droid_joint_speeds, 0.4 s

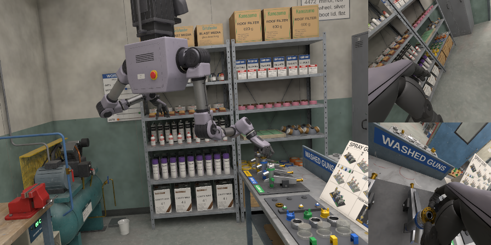R joints -2 1 86 -35 -80 87, 398 -377 129, 0 2 -100, 15 -99 -2, 16, tips 15 25 108, 23 66 109, 5 45 63, -12 43 55, -28 40 51. L joints -15 48 137 28 -76 34, 401 362 363, 0 0 -100, -100 0 0, 96, tips 15 12 123, 26 -105 124, 5 -106 125, -16 -106 122, -40 -102 103. Torso joints 734. Base. Camera -1149 -1055 583, 78 62 -13, 61 -79 -8

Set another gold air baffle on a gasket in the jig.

[0.00, 0.00, 0.03, 0.00, -0.03, -0.02, 0.99, 0.000, 0.000, 0.000, 0.000, 0.000, 0.000, 0.000, 0.000, 0.000, 0.000, 0.000, 0.000, 0.000, 0.000, 0.000, 0.00, 0.00, 0.00, 0.00, 0.00, 0.00, 0.00, 0.000, 0.000, 0.000, 0.000, 0.000, 0.000, 0.000, 0.000, 0.000, 0.000, 0.000, 0.000, 0.000, 0.000, 0.000, 0.000, 0.000, 0.000, 0.000]
